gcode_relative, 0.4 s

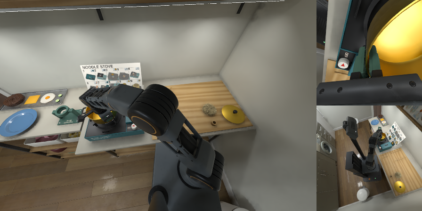R 279 478 171, 2 2 -100, 68 73 3, 5. Base. Camera 12 172 715, 57 4 -82, 7 -100 0

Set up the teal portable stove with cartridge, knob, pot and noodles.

G91 G1 X-0.1 Y0.3 Z-8.8 A0.0 B0.0 C0.0 S0.0
